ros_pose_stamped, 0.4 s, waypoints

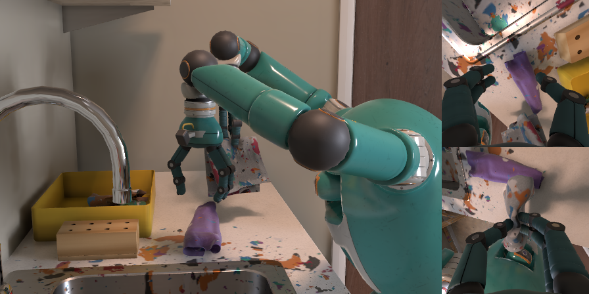R 387 1 185, -6 28 -96, 17 -94 -29, 5, tips 0 -11 144, 12 11 146, -12 11 146. L 473 238 133, 1 -1 -100, 86 -51 1, 69, tips 0 44 145, 12 -43 147, -12 -43 147. Base. Camera 501 1267 412, -6 -98 -18, -100 7 -1
right_pose: {position: {x: 0.3871, y: 0.0010, z: 0.1852}, orientation: {x: -0.985, y: -0.090, z: 0.018, w: 0.144}}
right_gripper: {position: 0.0049}
right_thumb: {thumb_x: 0.0000, thumb_y: -0.0107, thumb_z: 0.1441}
right_index: {index_x: 0.0115, index_y: 0.0113, index_z: 0.1456}
right_middle: {middle_x: -0.0115, middle_y: 0.0114, middle_z: 0.1456}
left_pose: {position: {x: 0.4731, y: 0.2381, z: 0.1333}, orientation: {x: 0.869, y: 0.495, z: 0.001, w: 0.004}}
left_gripper: {position: 0.0692}
left_thumb: {thumb_x: 0.0000, thumb_y: 0.0437, thumb_z: 0.1451}
left_index: {index_x: 0.0115, index_y: -0.0426, index_z: 0.1467}
left_middle: {middle_x: -0.0115, middle_y: -0.0426, middle_z: 0.1466}
base: {forward: 0.0000, left: 0.0000, turn_left: 0.000}

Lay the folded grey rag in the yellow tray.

right_pose: {position: {x: 0.5351, y: 0.0261, z: 0.2095}, orientation: {x: -0.976, y: -0.060, z: -0.037, w: 0.208}}
right_gripper: {position: 0.0000}
right_thumb: {thumb_x: 0.0000, thumb_y: -0.0013, thumb_z: 0.1400}
right_index: {index_x: 0.0115, index_y: 0.0032, index_z: 0.1424}
right_middle: {middle_x: -0.0115, middle_y: 0.0033, middle_z: 0.1425}
left_pose: {position: {x: 0.4732, y: 0.2385, z: 0.1331}, orientation: {x: 0.869, y: 0.495, z: 0.001, w: 0.004}}
left_gripper: {position: 0.0698}
left_thumb: {thumb_x: 0.0000, thumb_y: 0.0439, thumb_z: 0.1451}
left_middle: {middle_x: -0.0115, middle_y: -0.0434, middle_z: 0.1465}
